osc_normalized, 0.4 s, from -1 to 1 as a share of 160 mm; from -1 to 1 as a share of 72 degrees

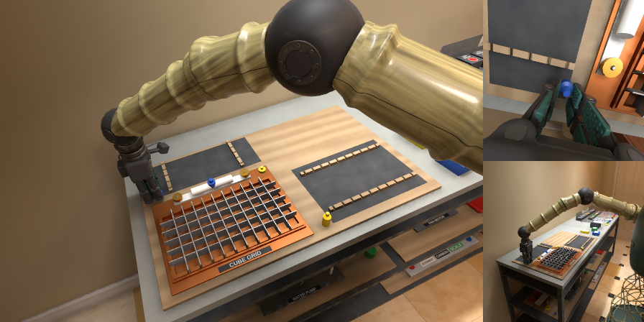R 940 61 894, 0 0 -100, -90 43 0, 21. Base. Camera 340 217 1490, 57 -47 -68, -69 -71 -9

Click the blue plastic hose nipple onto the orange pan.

[0.011, 0.027, 0.000, 0.005, -0.004, -0.001, 0.36, 0.000, 0.000, 0.000]
